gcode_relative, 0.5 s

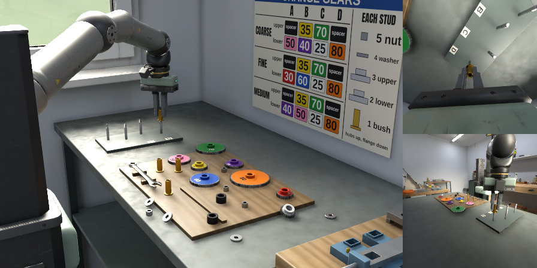R 503 -539 83, -1 0 -100, 75 67 0, 13. Base. Camera -875 54 506, 84 -45 -32, -48 -88 -1

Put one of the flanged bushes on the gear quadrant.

G91 G1 X0.0 Y0.1 Z-12.7 A0.0 B0.0 C0.0 S0.0
